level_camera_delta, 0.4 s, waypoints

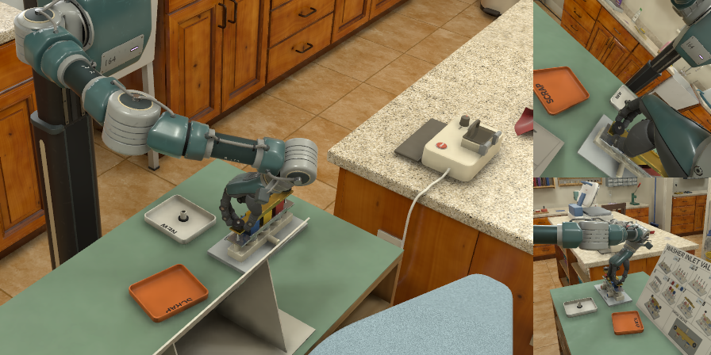R 4 1085 1310, -4 100 3, -86 -5 50, 20, tips 16 30 124, 25 67 126, 6 64 126, -10 43 56, -22 42 51. Base. Camera 2045, 3 59 80, 100 -5 0

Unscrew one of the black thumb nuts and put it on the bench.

R496498498499606501507t499496500i499502499m500503499r500500500l500500500 B500500499
